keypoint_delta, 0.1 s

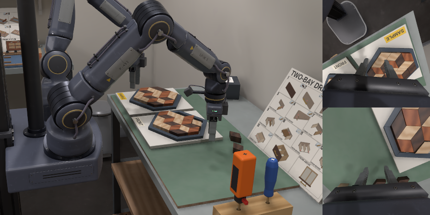R 186 632 1316, 0 100 0, 7 0 100, 46. L -93 594 1699, 0 100 0, 27 0 96, 46. Base. Camera 707, 1 38 92, 100 -3 0

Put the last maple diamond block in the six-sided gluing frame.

R525500452490499502510499499 B500500500
